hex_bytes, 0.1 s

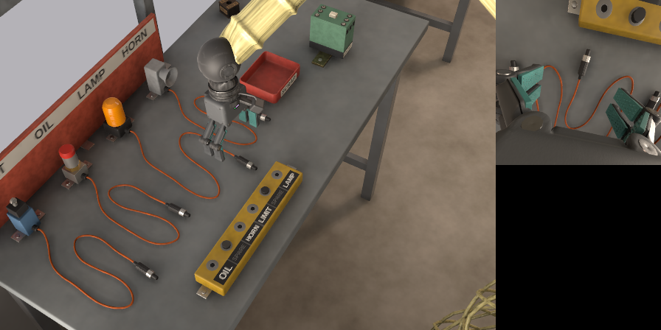R -73 1038 874, 6 100 -4, -61 0 -79, 112. Camera 1953, -3 79 61, 100 4 0

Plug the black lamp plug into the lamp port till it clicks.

80C80E8978008008005B9
